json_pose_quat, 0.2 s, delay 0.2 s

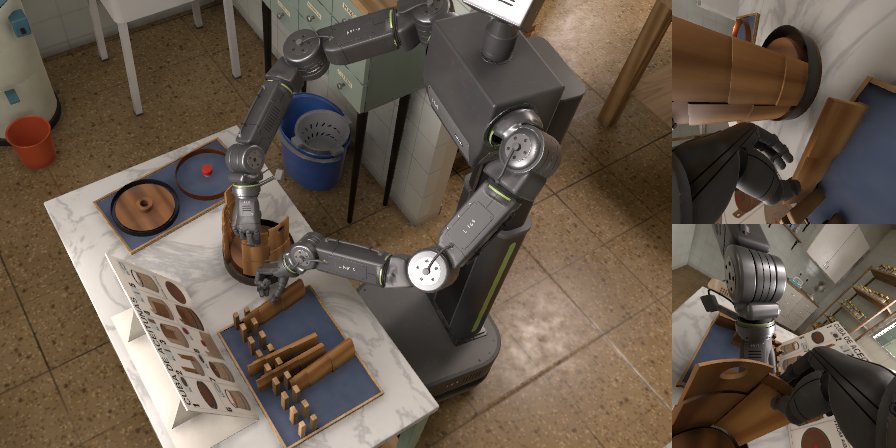R 578 -28 200, 0 11 -99, 34 94 10, 0, tips 13 31 103, 20 44 106, 5 44 105, -9 36 47, -18 35 43. L 578 68 88, 44 41 -80, -30 90 31, 21, tips 12 -23 105, 20 -56 105, 5 -56 105, -8 -34 55, -18 -33 50. Base. Camera 836 906 1637, -26 -52 -82, -92 38 6
{"right": {"position": [0.578, -0.028, 0.200], "rotation": [0.011, -0.172, -0.984, -0.052], "gripper": 0.000, "thumb": [0.013, 0.031, 0.103], "index": [0.020, 0.044, 0.106], "middle": [0.005, 0.044, 0.105], "ring": [-0.009, 0.036, 0.047], "little": [-0.018, 0.035, 0.043]}, "left": {"position": [0.578, 0.068, 0.088], "rotation": [0.255, -0.105, 0.942, 0.191], "gripper": 0.021, "thumb": [0.012, -0.023, 0.105], "index": [0.020, -0.056, 0.105], "middle": [0.005, -0.056, 0.105], "ring": [-0.008, -0.034, 0.055], "little": [-0.018, -0.033, 0.050]}, "base": [0.000, 0.000, 0.000]}

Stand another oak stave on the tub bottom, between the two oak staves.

{"right": {"position": [0.578, -0.028, 0.189], "rotation": [0.011, -0.172, -0.984, -0.053], "thumb": [0.021, 0.074, 0.070], "index": [0.012, 0.016, 0.088], "middle": [0.002, 0.020, 0.088], "ring": [-0.009, 0.036, 0.046]}, "left": {"position": [0.577, 0.070, 0.077], "rotation": [0.255, -0.106, 0.942, 0.191], "index": [0.020, -0.055, 0.105], "ring": [-0.008, -0.034, 0.056], "little": [-0.018, -0.033, 0.049]}}
